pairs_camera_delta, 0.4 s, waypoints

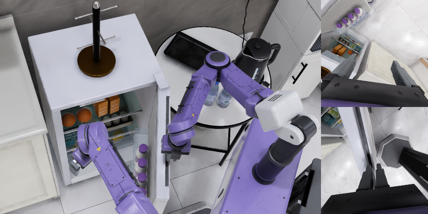R 40 177 1574, -12 50 86, 99 8 10, 14. L -224 162 1346, -23 39 89, -67 61 -43, 94. Camera 2305, 12 -50 -86

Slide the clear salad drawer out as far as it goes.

R: position x=-4 y=-62 z=-119 rotation rx=-2.4 ry=-9.7 rz=-5.5 | L: position x=-25 y=-9 z=+23 rotation rx=+7.5 ry=+2.4 rz=+27.2
